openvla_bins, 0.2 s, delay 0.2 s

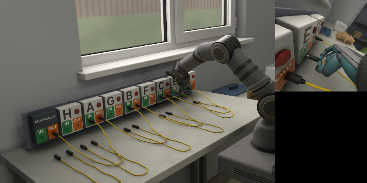R 234 24 1600, -19 81 56, 81 -20 56, 0, tips 14 30 90, 17 44 91, 6 37 53. Base. Camera 487, -6 -97 -25

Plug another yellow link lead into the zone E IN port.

127 127 130 128 128 128 1 128 128 128 128 128 128 128 128 128 128 128 128
